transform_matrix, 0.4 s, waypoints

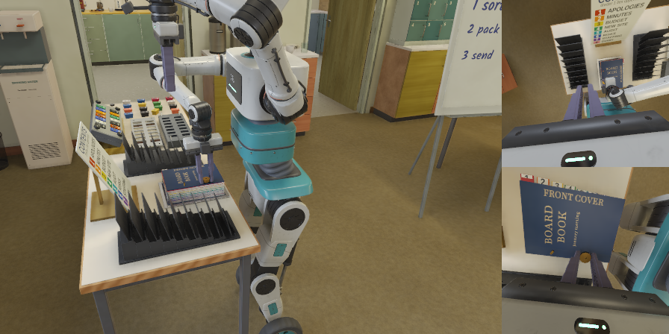R 253 20 880, -4 1 -100, -100 -5 4, 26. L 361 146 1267, 0 0 -100, 6 -100 0, 14. Base. Camera 425 1107 1540, -26 -83 -49, -96 29 3
right matrix: 0.052 -0.998 -0.037 0.253 -0.999 -0.052 0.006 0.020 -0.008 0.037 -0.999 0.880; gripper: 0.026
left matrix: 0.998 0.062 0.003 0.361 0.062 -0.998 0.004 0.146 0.003 -0.004 -1.000 1.267; gripper: 0.014
base: 0.000 0.000 0.000

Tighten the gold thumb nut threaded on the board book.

right matrix: -0.711 -0.703 -0.034 0.253 -0.703 0.711 0.006 0.020 0.020 0.028 -0.999 0.880; gripper: 0.000
left matrix: 0.998 0.061 0.001 0.361 0.061 -0.998 0.005 0.146 0.002 -0.005 -1.000 1.267
